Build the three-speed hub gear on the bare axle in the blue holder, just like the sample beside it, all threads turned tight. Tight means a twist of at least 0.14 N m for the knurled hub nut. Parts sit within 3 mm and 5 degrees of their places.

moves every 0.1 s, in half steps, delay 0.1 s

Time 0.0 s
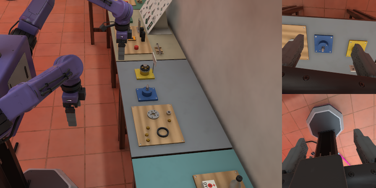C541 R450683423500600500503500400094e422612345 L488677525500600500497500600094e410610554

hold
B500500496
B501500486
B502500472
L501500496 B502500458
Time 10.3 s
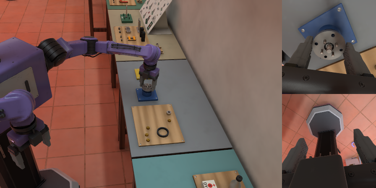C541 R426683377500600500446500416094e359612328 L525729525500600500586500450061e445683549

L500512500
L500510500
L498510500
L500508500
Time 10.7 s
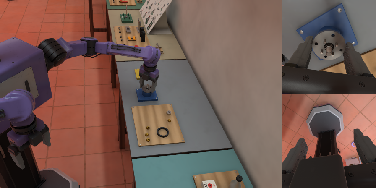C541 R426683377500600500446500416094e359612328 L525732525500600500586500450061e445684549

hold
hold
hold
L500502498500500500510
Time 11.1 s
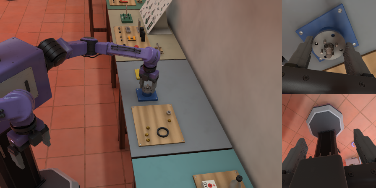C541 R426683377500600500446500416094e359612328 L525733525500600500586500450061e445684549

L498502498500500500509
hold
hold
L500496500
L500482500e504500499
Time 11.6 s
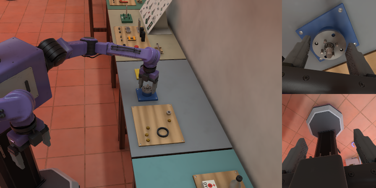C541 R426683377500600500446500416094e359612328 L525733525500600500586500450070e445684549

L500464500e504494501
L500444500e507486503
L502436498500502500460
L508446485500506500460
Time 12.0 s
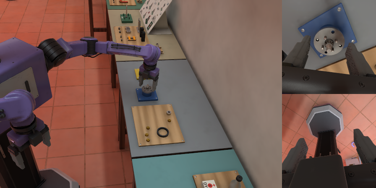C541 R426683377500600500446500416094e359612328 L525726525500600500586499450070e445682550

L517464465500510500460
L531488437500514502490
L543504411500518502500e568408484
L549516396500520500500
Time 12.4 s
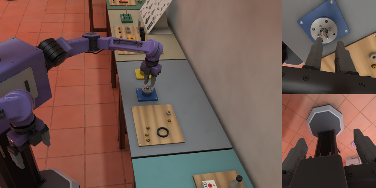C541 R425683377500600500446500416094e359612328 L529720517500600500583500444027e453672548

L550520391500522498500
L553520393500522498500
L555520395500522498500
L556522390498522498500
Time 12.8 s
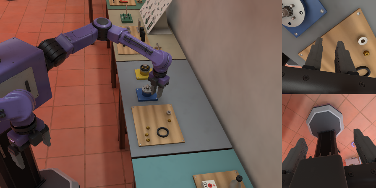C541 R426683377500600500446500416094e359612329 L538724499499600501575501434027e469645535

L554526389498522498500
L549530398498520498500
L541534413498518498500
L529534437498514498500
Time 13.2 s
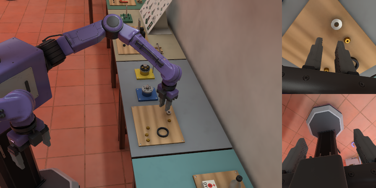C541 R426683377500600500446500416094e359612329 L547729480499600501566502425027e481641516

L516530461498510498500
L508520483
hold
hold
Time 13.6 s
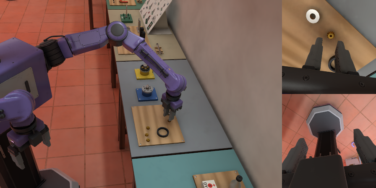C541 R426683377500600500446500416094e359612329 L550733473499600501561501421027e484643510

hold
L500500500
L500504500
L500516500
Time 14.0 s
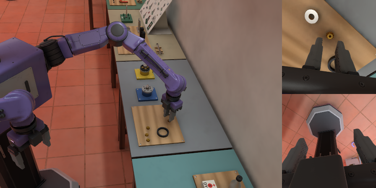C541 R426683377500600500446500416094e359612328 L550734473500600500561500421027e484643510

L500530500
L502536500e505520493
L502534500e505522495
L502522500
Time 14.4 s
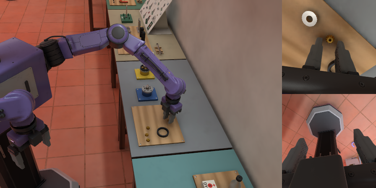C541 R426683377500600500446500416094e359612328 L550739473500600500561500421027e485646509

hold
L498502500
L498500500500500498482
hold
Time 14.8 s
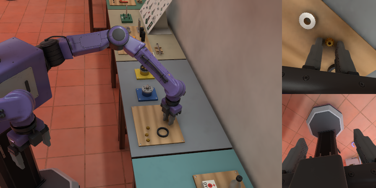C541 R426683377500600500446500416094e359612328 L550741473500600500561500421026e485647509

hold
hold
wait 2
L500482500
L498462502500502500500
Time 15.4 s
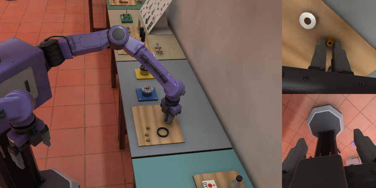C541 R426683377500600500446500416094e359612328 L550740473500600500561500421016e485647509

L494440511500508500500
L483432525500516502500
L467434549500522502500
L451444576500524502500
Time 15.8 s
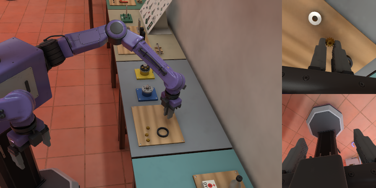C541 R426683377500600500446500416094e359612328 L548729477501600500555500416016e481642517

L438460596500528502500
L431474605500528502500e418554628
L427484606500530502500e409602623
L427490604502530502500
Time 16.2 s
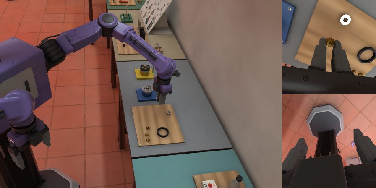C541 R426683377500600500446500416094e359612328 L536723495501600499540499408016e467650539

L430490602502530502500
L431490603502528502500
L435490603502526502500
L440496598504524501500
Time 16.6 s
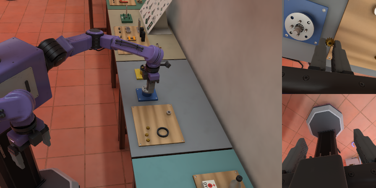C541 R426683377500600500446500416094e359612328 L524721513501600498523498403016e449678550

L457510577504520501500
L474526553502516502500
L492536527502510502500
L502536514e495520493
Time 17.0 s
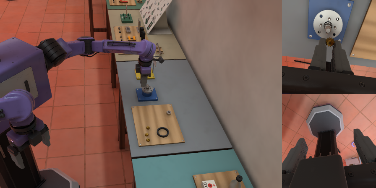C541 R425683377500600500446500416094e359612328 L518724523500600500513499401016e440685550

L505524503
hold
L500502500
hold
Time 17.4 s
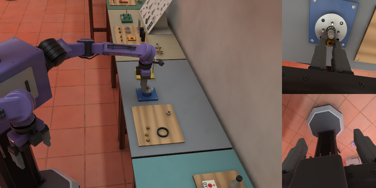C541 R426683377500600500446500416094e359612328 L519727524500600500512500401016e440687550

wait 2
L500502500
hold
L500506500
L500510500
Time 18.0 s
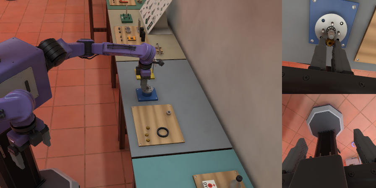C541 R426683377500600500446500416094e359612328 L519727524500600500512500401016e440687550

L500512500
L500512502
L500512500
L500512500
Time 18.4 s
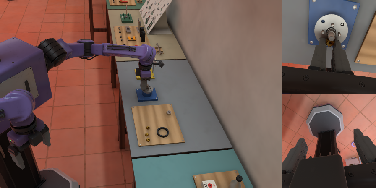C541 R426683377500600500446500416094e359612328 L519730524500600500512500401016e440688549

hold
hold
hold
L500502500500500500510
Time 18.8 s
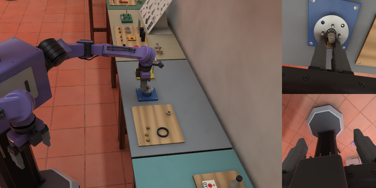C541 R426683377500600500446500416094e359612328 L519731524500600500512500401016e440688549

L500502500500500500507
hold
hold
L500490500
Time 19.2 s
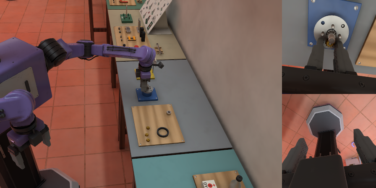C541 R426683377500600500446500416094e359612328 L519731524500600500512500401023e440688549

L500472500
L500454498500498500500
L499444496500494500500e511476506
L501450480500486502504e517474506
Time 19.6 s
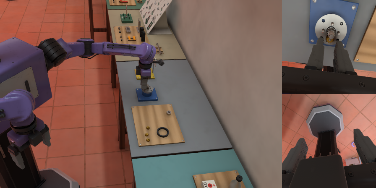C541 R426683377500600500446500416094e359612328 L519725524501600500514500401023e441685550

L503466453500474502500
L504486420500460500500
L506504394500446500500
L506516376498438500500
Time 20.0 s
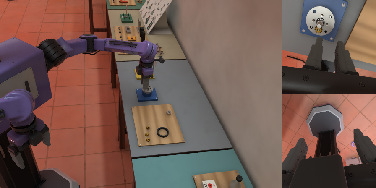C541 R426683377500600500446500416094e359612329 L520720515500600501531500405027e444681551

L507520370498436500500
L508520367498434500500
L509520369498434498500
L511520371498434498500
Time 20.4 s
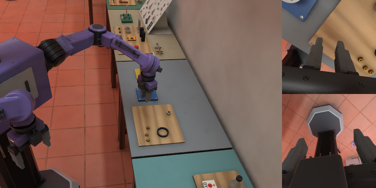C541 R426683377500600500446500416094e359612329 L521724492499600501565501424027e457666548

L509522371498434498500
L510524377498436498500
L509530385498440498500
L509532410498452498500
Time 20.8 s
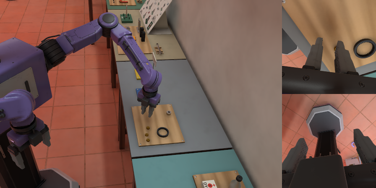C541 R426683377500600500446500416094e359612329 L523729467500600501592501460027e475641527

L505532441498466498500
L503526469498480500500
hold
hold
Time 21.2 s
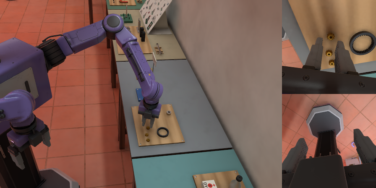C541 R426683377500600500446500416094e359612329 L524734459500600501597501475027e480639518

hold
hold
L500514498
L502530498500502498500
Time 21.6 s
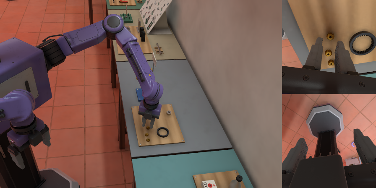C541 R426683377500600500446500416094e359612329 L524734459500600500597500475027e480639518

L502538500
L502536500
L500522500
hold
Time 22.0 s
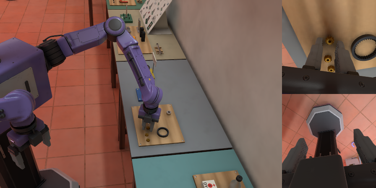C541 R426683377500600500446500416094e359612329 L524740459500600500597500474027e481641515

hold
L500500500500500500482
hold
hold
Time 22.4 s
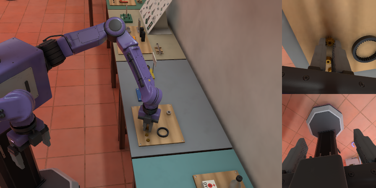C541 R426683377500600500446500416094e359612329 L524741459500600500597500474016e481641515

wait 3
L500480500
L501458504500498500500
L501434518498492500500e479486537
L500426540500484502500e470490555
